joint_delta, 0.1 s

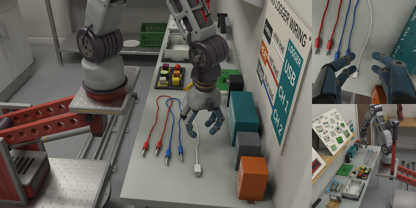R joints 37 24 120 3 38 -59, 659 -261 81, -1 5 -100, 94 34 1, 38, tips 18 -27 146, 18 27 146, -18 27 146, -18 -27 146. Torso joints 382. Base. Camera 624 -989 644, -11 83 -55, 99 12 -2

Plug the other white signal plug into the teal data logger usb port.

R545531463495500572499t500500500i500500500m500500500r500500500 B500500500
